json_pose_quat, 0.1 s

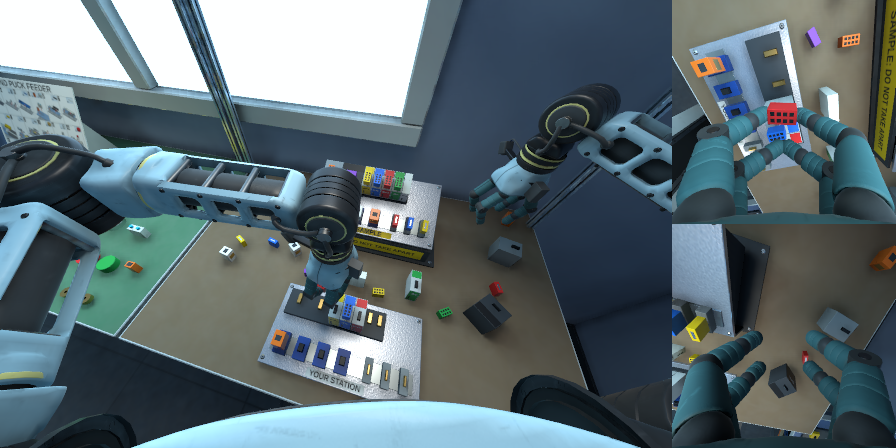R 431 -373 178, 3 0 -100, -6 -100 -1, 42, tips 18 -29 131, 19 30 131, -19 29 131, -19 -28 131. L 302 -13 145, 0 0 -100, 83 -56 0, 21, tips 18 17 130, 19 -20 131, -19 -6 126, -19 4 126. Base. Camera 129 -7 552, 62 -4 -78, -7 -100 0
{"right": {"position": [0.431, -0.373, 0.178], "rotation": [0.003, -0.999, 0.031, -0.015], "gripper": 0.042, "thumb": [0.018, -0.029, 0.131], "index": [0.019, 0.030, 0.131], "middle": [-0.019, 0.029, 0.131], "ring": [-0.019, -0.028, 0.131]}, "left": {"position": [0.302, -0.013, 0.145], "rotation": [0.001, -0.884, -0.467, -0.001], "gripper": 0.021, "thumb": [0.018, 0.017, 0.130], "index": [0.019, -0.020, 0.131], "middle": [-0.019, -0.006, 0.126], "ring": [-0.019, 0.004, 0.126]}, "base": [0.000, 0.000, 0.000]}

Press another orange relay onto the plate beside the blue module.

{"right": {"position": [0.465, -0.451, 0.154], "rotation": [-0.002, -0.990, 0.144, -0.006]}, "left": {"position": [0.274, -0.052, 0.142], "rotation": [-0.002, -0.848, -0.530, 0.002], "gripper": 0.006, "thumb": [0.018, -0.008, 0.118], "index": [0.019, 0.020, 0.107], "middle": [-0.019, 0.016, 0.112], "ring": [-0.019, -0.018, 0.111]}}
